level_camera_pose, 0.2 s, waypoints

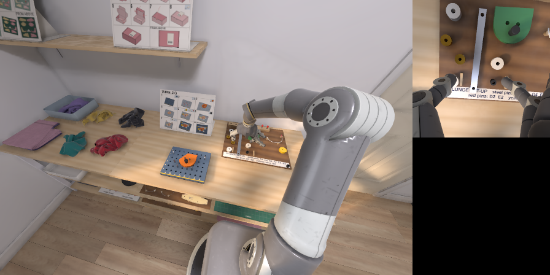R 241 655 603, 8 97 21, 98 -4 -18, 90, tips 0 -62 176, 30 125 157, 0 51 178, -30 121 160. Base. Camera 759, 0 72 69, 100 0 0
R560664401508597521598496482090t500500500i500500500m500500500r500500500 B500500500

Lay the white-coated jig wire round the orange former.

R569664404508597521598496482081t500505500m500495499r500504497
